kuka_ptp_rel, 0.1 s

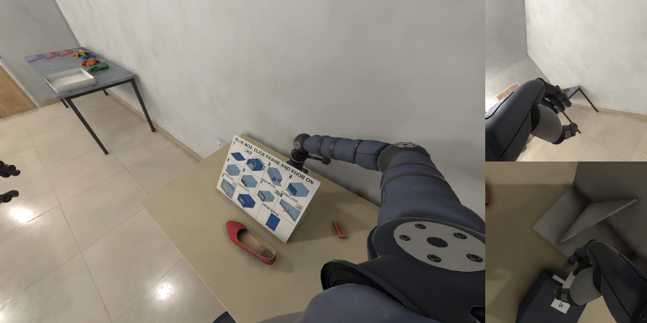R joints 58 63 -84 70 90 -66 -110, 484 -503 106, 22 -46 -86, -37 78 -51, 22, tips 15 21 124, 15 72 125, 6 44 74, -9 40 66, -21 39 60. L joints 107 84 -111 124 20 -26 74, 568 301 455, 62 -17 -76, -74 19 -65, 30, tips 15 -25 125, 21 -70 125, 4 -69 125, -12 -70 121, -28 -72 109. Torso joints 811. Base. Head -27 45. Camera 122 -37 765, 63 -32 -71, -46 -89 0

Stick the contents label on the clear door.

R: PTP_REL {A1 -0.35, A2 -0.85, A3 -0.21, A4 -0.51, A5 -1.03, A6 0.92, A7 0.63}
R: GRIP(22.0)
L: GRIP(30.1)
